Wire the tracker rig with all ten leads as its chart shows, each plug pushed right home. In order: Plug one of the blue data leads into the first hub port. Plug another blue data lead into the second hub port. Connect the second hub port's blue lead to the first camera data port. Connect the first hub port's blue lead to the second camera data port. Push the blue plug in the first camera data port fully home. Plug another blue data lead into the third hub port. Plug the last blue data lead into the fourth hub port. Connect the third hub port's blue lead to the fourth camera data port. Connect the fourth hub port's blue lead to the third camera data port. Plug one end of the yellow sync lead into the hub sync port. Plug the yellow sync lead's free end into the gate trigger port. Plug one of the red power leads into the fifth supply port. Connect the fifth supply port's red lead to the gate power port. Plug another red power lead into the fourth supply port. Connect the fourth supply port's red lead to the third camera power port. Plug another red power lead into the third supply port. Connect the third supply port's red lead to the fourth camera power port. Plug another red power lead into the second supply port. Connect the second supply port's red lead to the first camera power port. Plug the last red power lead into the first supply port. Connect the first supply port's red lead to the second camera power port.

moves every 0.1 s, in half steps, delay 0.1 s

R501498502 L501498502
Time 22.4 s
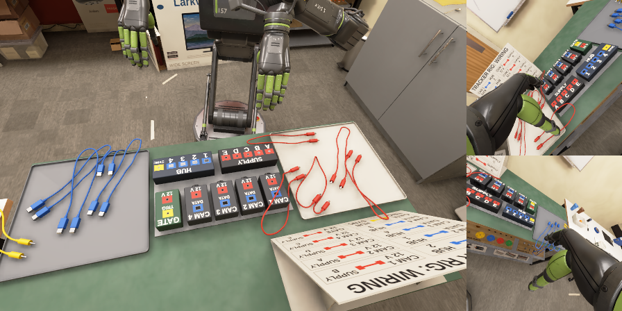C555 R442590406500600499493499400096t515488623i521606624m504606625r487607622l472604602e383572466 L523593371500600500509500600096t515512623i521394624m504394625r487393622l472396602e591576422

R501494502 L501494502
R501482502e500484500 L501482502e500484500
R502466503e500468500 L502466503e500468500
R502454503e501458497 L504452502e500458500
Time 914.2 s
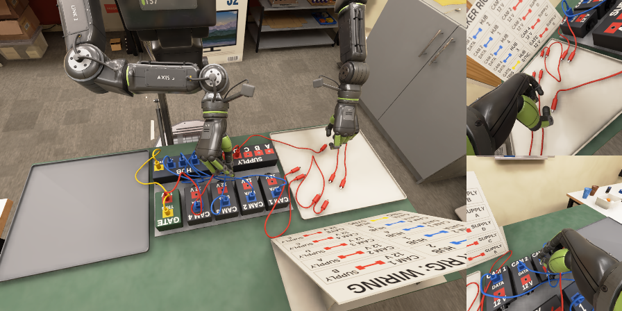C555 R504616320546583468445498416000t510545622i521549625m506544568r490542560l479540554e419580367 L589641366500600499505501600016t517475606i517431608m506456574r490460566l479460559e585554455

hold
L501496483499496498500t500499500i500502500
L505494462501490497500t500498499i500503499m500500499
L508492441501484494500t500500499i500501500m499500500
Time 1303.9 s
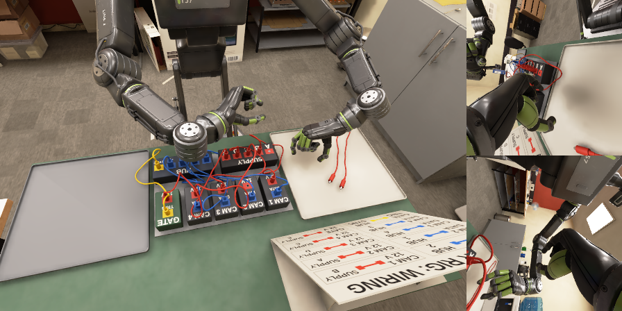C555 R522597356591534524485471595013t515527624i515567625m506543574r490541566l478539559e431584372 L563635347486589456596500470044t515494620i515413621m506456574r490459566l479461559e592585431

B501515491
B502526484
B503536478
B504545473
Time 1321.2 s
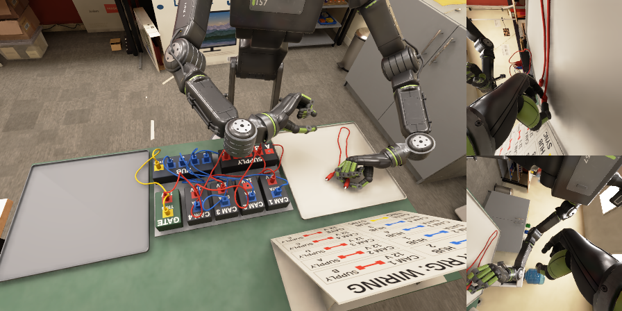C555 R555597349594534500510471595013t515527624i515567625m506543574r490541566l478539559e471584387 L596648328456561434583500444002t517465606i518442608m507455563r490457556l478458551e643596416

L498482501
L498488501
hold
hold
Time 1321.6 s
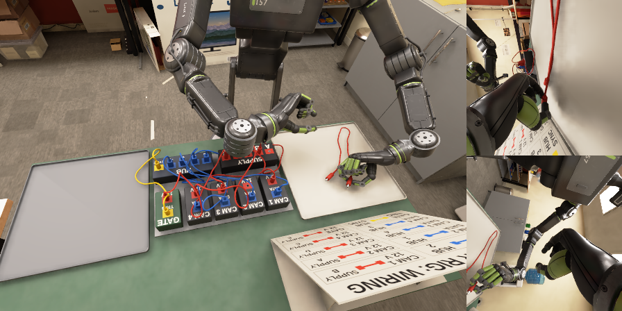C555 R555597349594534500510471595013t515527624i515567625m506543574r490541566l478539559e471584387 L596645328456561434583500444002t517465606i518442608m507455563r490457556l478458551e644595416

hold
L498492504503496498500
L494486506507492496500
L492478510514484492500
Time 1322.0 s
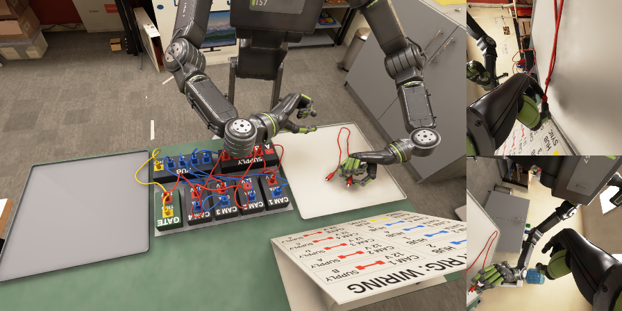C555 R555597349594534500510471595013t515527624i515567625m506543574r490541566l478539559e471584387 L595644329459564435585500447002t517465606i518442608m507455563r490457556l478458551e645594417

L491472512519478488500
L490470514521476489500
L490468514524474490500
L490468511525474491500
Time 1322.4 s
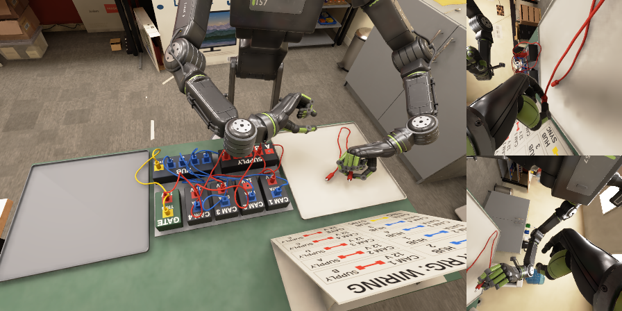C555 R555597349594534500510471595013t515527624i515567625m506543574r490541566l478539559e471584387 L594639331474575439592500460002t517465606i518442608m507455563r490457556l478458551e649590418

L490468511525474491500
L488470512525474494500
L485474514523472495500
L483482515521472496500
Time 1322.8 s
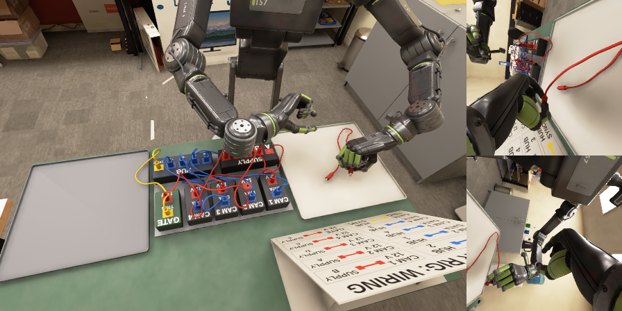C555 R555597348594534500510471595013t515527624i515567625m506543574r490541566l478539559e471584387 L593634333489586451598501480002t517465606i518442608m507455563r490457556l478458551e652585417

L482488516521470499500e505486492
L480492517519468500500
L478490518517468501500
L478492518518468503500
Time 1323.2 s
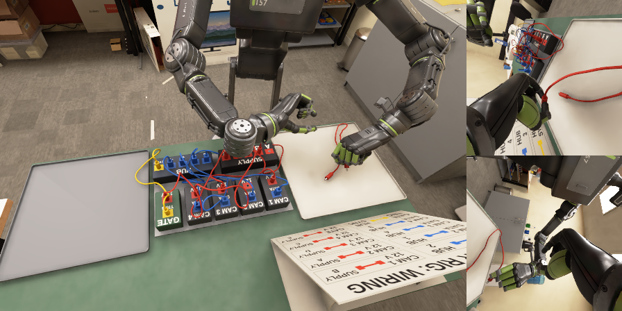C555 R555597349594534500510471595013t515527624i515567625m506543574r490541566l478539559e471584387 L589632338501594465600501506002t517465606i518442608m507455563r490457556l478458551e654582416

L480492517518468503500
L480492517518468503500
L480492517519468505500
L480492517518468506500
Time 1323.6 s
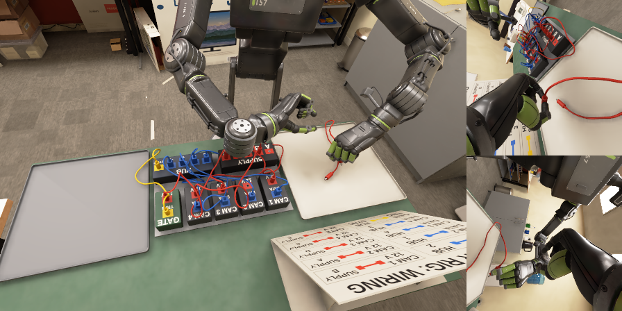C555 R555597349594534500510471595013t515527624i515567625m506543574r490541566l478539559e471584387 L586631341505597477596501527002t517465606i518442608m507455563r490457556l478458551e653582415

L482492516516468507500
L481492519517468508500
L481492519517468508500
L483494518515470509500
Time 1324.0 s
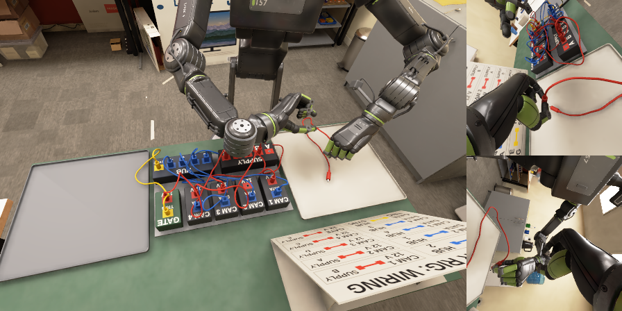C555 R555597349594534500510471595013t515527624i515567625m506543574r490541566l478539559e471584387 L582630345503600491587502549002t517465606i518442608m507455563r490457556l478458551e653583415

L483494518515470512500
L483494518515468512500
L483492518515468512500
L483494518513468513500
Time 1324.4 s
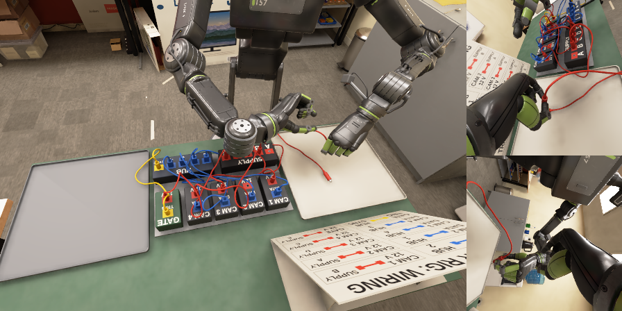C555 R555597349594534500510471595013t515527624i515567625m506543574r490541566l478539559e471584387 L577629349494600504571502571002t517465606i518442608m507455563r490457556l478458551e652585417

L480494517511468514500
L478496514508468514500
L474496511508468514500
L469498510509468515500
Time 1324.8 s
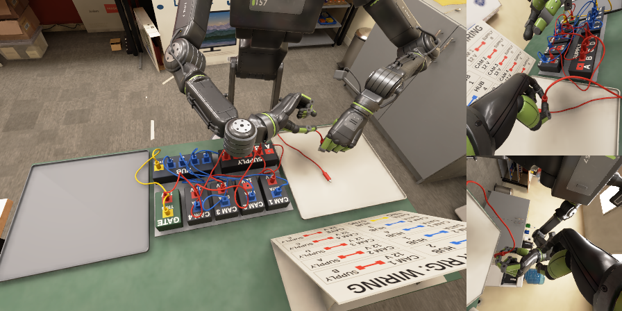C555 R555597349594534500510471595013t515527624i515567625m506543574r490541566l478539559e471584387 L573628352483598508554503584002t517465606i518442608m507455563r490457556l478458551e652587419

L466498507508468516500
L466498507505468516500
L468500508505468516500
L468500508505468516500
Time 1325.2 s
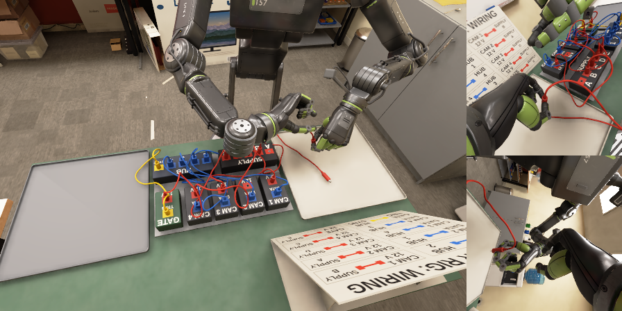C555 R555597349594534500510471595013t515527624i515567625m506543574r490541566l478539559e471584387 L565628353467594507528503596002t517465606i518442608m507455563r490457556l478458551e647595421

L466500507502468515500
L468498508502468515500
L468498508501468516500
L466500509499468517500
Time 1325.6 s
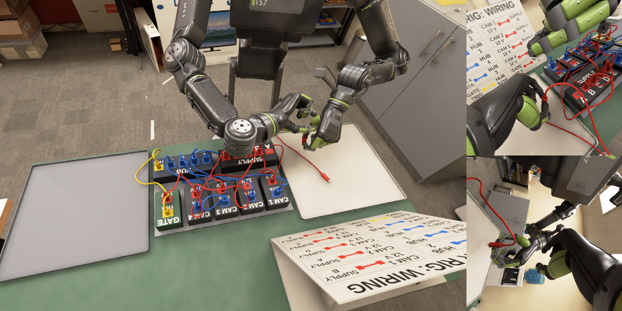C555 R555597349594534500510471595013t515527624i515567625m506543574r490541566l478539559e471584387 L559628354456590501507502600002t517465606i518442609m507455563r490457556l478458551e642602424

L466502509499468517500
L466500509499468517500
L466500509498468515500
L464500510495470515500t502490495i502509495
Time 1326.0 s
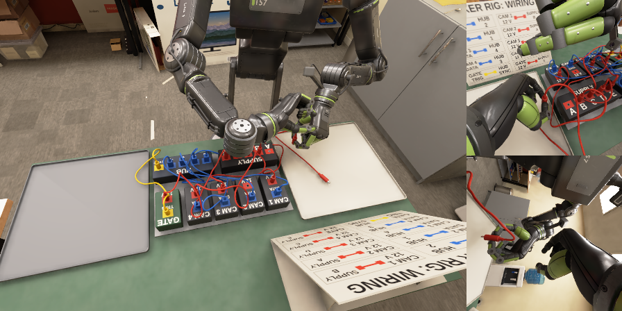C555 R555597349594534500510471595013t515527624i515567625m506543574r490541566l478539559e471584387 L551628355446583488482502598002t517465606i518442609m507455563r490457556l478458551e632612430

L463502509494472513500t502491495i502508495
R499502503 L465506505496476509500e445526522
R499510503 L468508498497482507500
R501518502 L469510496498486504500
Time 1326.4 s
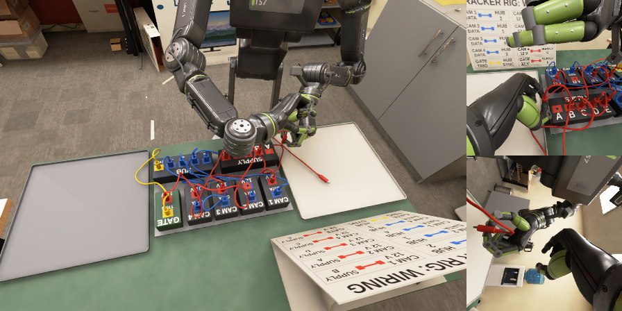C555 R555598349594534500510471595013t515527624i515567625m506543574r490541566l478539559e471584387 L544629355442578475463503593002t518465606i519442608m507455563r490457556l478458551e619619437

R502524503 L469512496498486504500
R503526505 L469512496498486504500
R503526505 L472510496498488504500
R502520503 L480506498499492503500
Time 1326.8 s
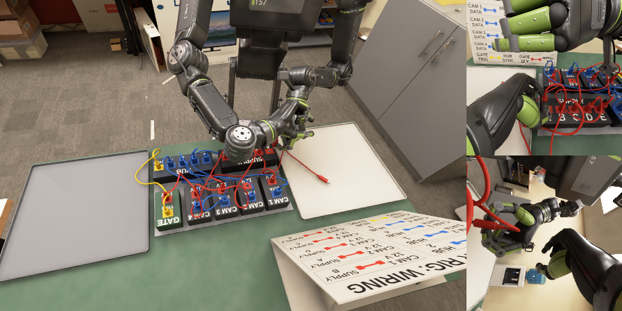C555 R556604349594533500510471595013t515527624i515567625m506543574r490541566l478539559e473586388 L537632354443575468453503588002t518465606i519442608m507455563r490457556l478458551e609623439

R501514502 L486504500498494501500
hold
L497500502500500500500
hold
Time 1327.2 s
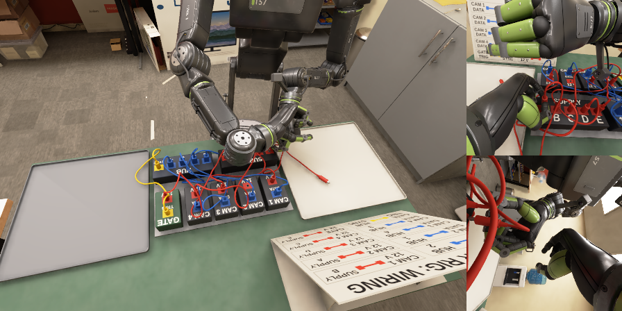C555 R556606349594533500510471595013t515527624i515567625m506543574r490541566l478539559e475587388 L535633353443574465450503587002t518465606i519442608m507455563r490457556l478458551e604624440

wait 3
L501498502
L503498501
hold
hold
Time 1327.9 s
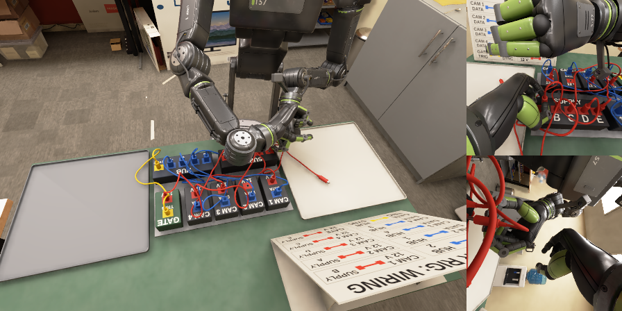C555 R556606349594534500510471595013t515527624i515567625m506543574r490541566l478539559e475587388 L535633353443575465450503587002t518465606i519442608m507455563r490457556l478458551e604624440

hold
L499498503501500497500
L499500503503500493500
L500502504505500490500e499498479
L500506504507500489500e505496474
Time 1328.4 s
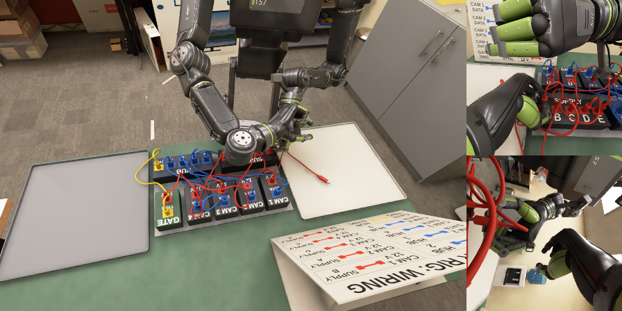C555 R556606349594534500510471595013t515527624i515567625m506543574r490541566l478539559e474587388 L535633353445576466450503587002t518465606i519442608m507455563r490457556l478458551e604624439

L502506503505500490500e506496475
R499498503 L499506503505500492500e505496481
L499504503
L499502503
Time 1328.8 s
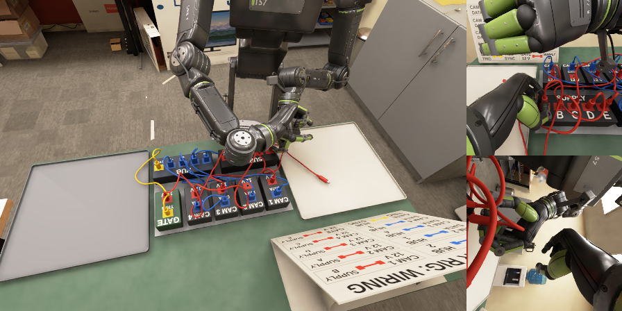C555 R556606349594534500510471595013t515527624i515567625m506543574r490541566l478539559e474587388 L535635354451582470450503587002t518465606i519442608m507455563r490457556l478458551e605623434

hold
hold
L499500503
L499502503
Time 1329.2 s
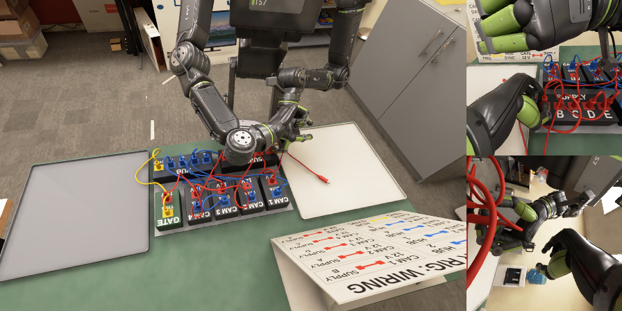C555 R556606349594534500510471595013t515527624i515567625m506543574r490541566l478539559e474587388 L535636354451582470450502587002t518465606i519442608m507455563r490457556l478458551e605623434

L499504503
L501504502499500498500
L501504502
L499502503
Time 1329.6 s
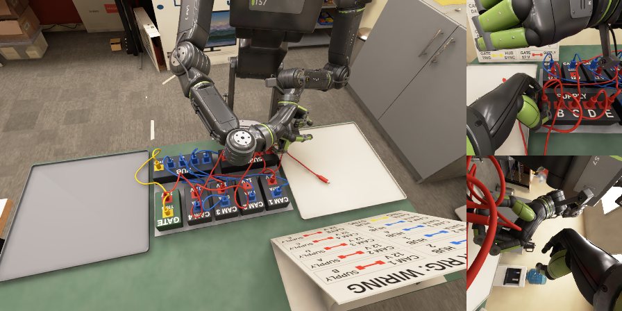C555 R556606349594534500510471595013t515527624i515567625m506543574r490541566l478539559e474587388 L535637354451582469451503587002t518465606i519442608m507455563r490457556l478458551e605623435

hold
Lt501490495i501510495
L499500503t502488494i502511494
Lt502486493i502513493
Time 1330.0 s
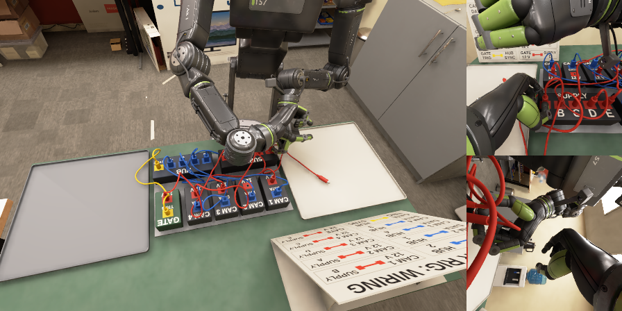C555 R556606349594534500510471595013t515527624i515567625m506543574r490541566l478539559e474587388 L536637354452582469451503587002t518465606i519442608m507455563r490457556l478458551e605623435

Lt502482490i503516490
L498500501t502480487i501519486
L500502500i501520486
Lt504479487
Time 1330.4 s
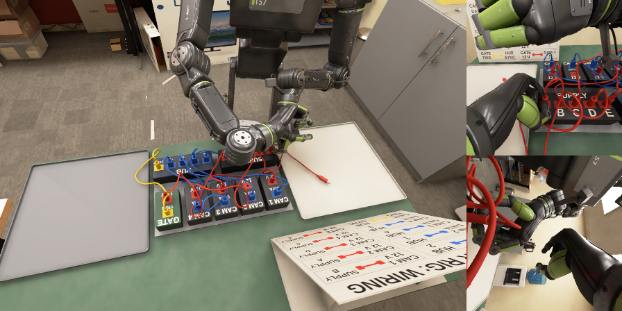C555 R556606349594534500510471595013t515527624i515567625m506543574r490541566l478539559e474587388 L535637354451582469451503587001t518465606i519442608m507455563r490457556l478458551e605623435

L499506503
L499506503
L499506503500500500500
hold
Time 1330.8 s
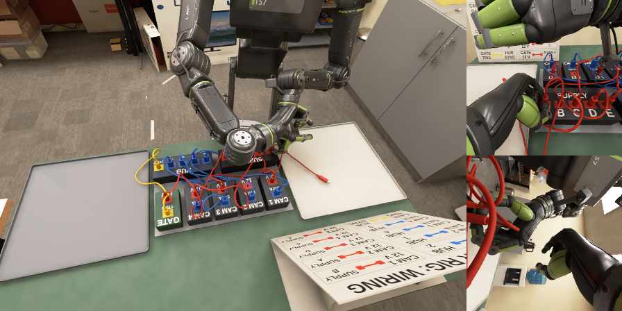C555 R556606349594534500510471595013t515527624i515567625m506543574r490541566l478539559e474587388 L535637354451582469450503587001t519465606i519442608m507455563r490457556l478458551e605623435

hold
L499506503t503477484i505522484
L499508503t503475482i505523482
L499510503i505524482
hold
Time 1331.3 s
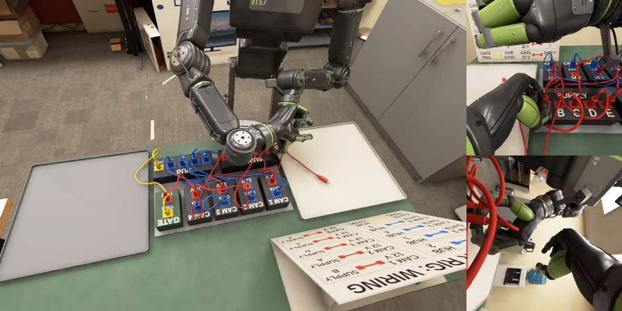C555 R556606349594534500510471595013t515527624i515567625m506543574r490541566l478539559e474587388 L535638354451581469451504587001t519465606i518442608m507455563r490457556l478458551e605623436

L500510504
hold
L499510503
hold
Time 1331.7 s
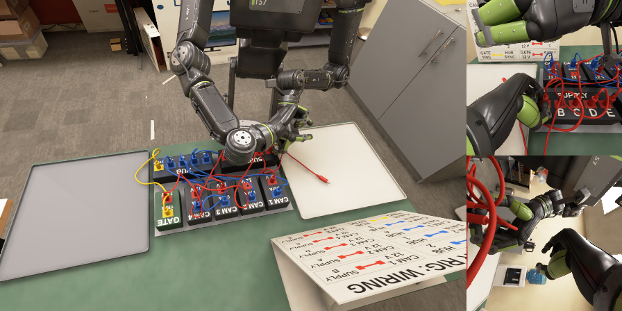C555 R556606349594534500510471595013t515527624i515567625m506543574r490541566l478539559e474587388 L536638354451581469450504587001t519464606i519442608m507455563r490457556l478458551e605623436

hold
L499512503t504474480i506525480
hold
L502514503
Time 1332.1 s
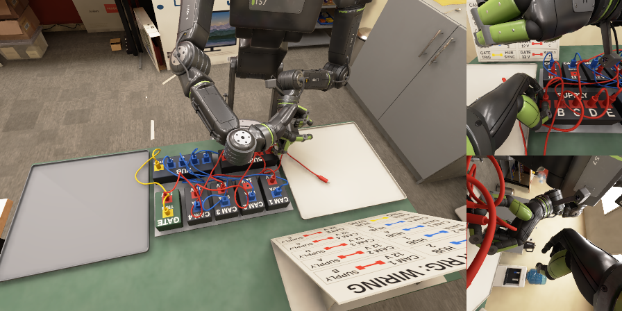C555 R556606349594534500510471595013t515527624i515567625m506543574r490541566l478539559e474587388 L536638354451581468450504587001t519464606i518442608m507455563r490457556l478458551e605623436

L502516503
hold
L499516503
hold
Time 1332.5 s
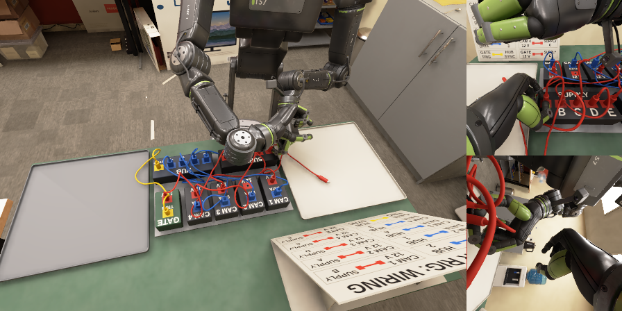C555 R556606349594534500510471595013t515527624i515567625m506543574r490541566l478539559e475587388 L536638354451581468450504587001t521464605i518441608m507455563r490457556l478458551e606623436

Lt501474482
hold
hold
L499514503499500498500
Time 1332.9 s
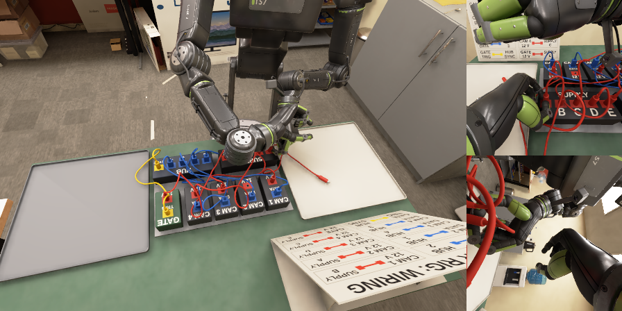C555 R556606349594534500510471595013t515527624i515567625m506543574r490541566l478539559e475587388 L536638354451581468450504587001t521463605i518441608m507455563r490457556l478458551e606623436

L500514504496500498500
L500514504493500497500e509500506
L499514503494500499500
L499514503494500499500i507526479
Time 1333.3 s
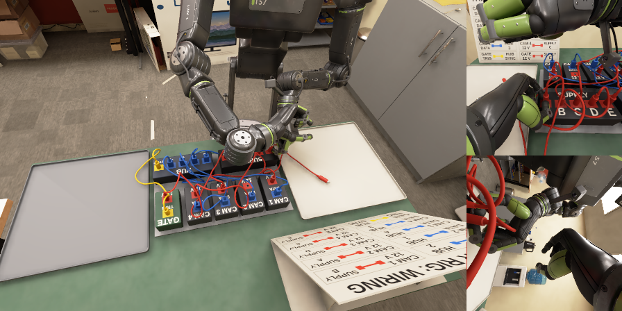C555 R556606349594534500510471595013t515527624i515567625m506543574r490541566l478539559e475587388 L536639354451580464450508586001t520463605i518441608m507455563r490457556l478458551e606623437

L500514504494500499500
hold
hold
hold
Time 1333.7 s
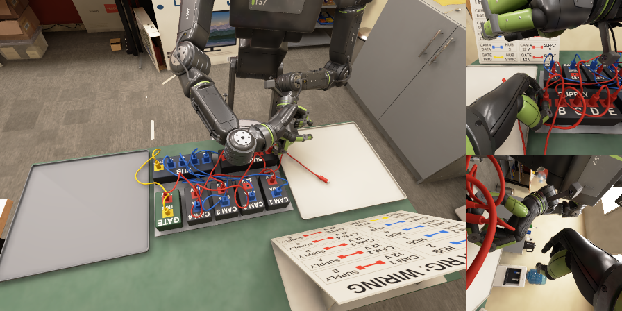C555 R556606349594534500510471595013t515527624i515567625m506543574r490541566l478539559e475587388 L536639354451579462450511586000t520463605i518441609m507455563r490457556l478458551e607623439

hold
L499510503t501475483i507527478
L501512502
hold
hold
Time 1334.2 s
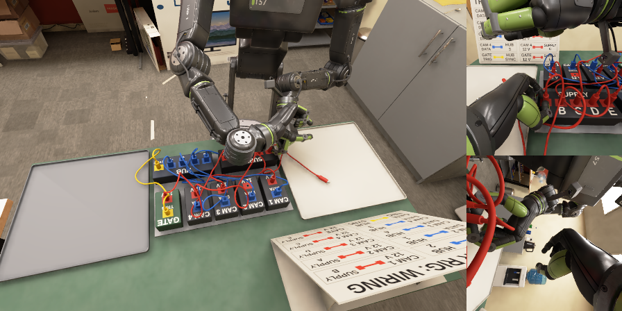C555 R556606349594534500510471595013t515527624i515567625m506543574r490541566l478539559e474587388 L536639354451578462450511586000t520463605i518441609m507455563r490457556l478458551e607623439

L498502501
L498492501500500500500
L498490501
Lt501475482i507527476
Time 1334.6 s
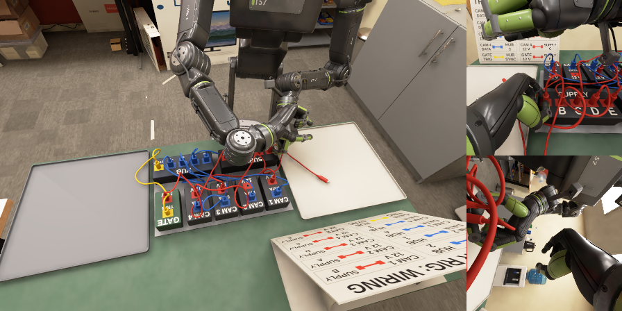C555 R556607349594534500510471595013t515527624i515567625m506543574r490541566l478539559e475587388 L536639354451579462450511586000t520463606i518441609m507455563r490457556l478458551e607623439

hold
hold
L500496500t500481487i505522483
L500500500t500493496i502509495
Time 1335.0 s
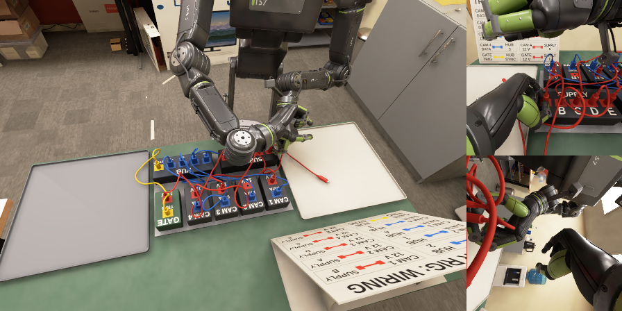C555 R556606349594534500510471595013t515527624i515567625m506543574r490541566l478539559e474587388 L536639354451578462450511586000t519463606i518441609m507455563r490457556l478458551e607623439

L501502502t501501500i500499500
Lt501503500i500497500
L502500503t501505500i499494500
L506496506t499510501i499492499m500501505r500502503l501502502
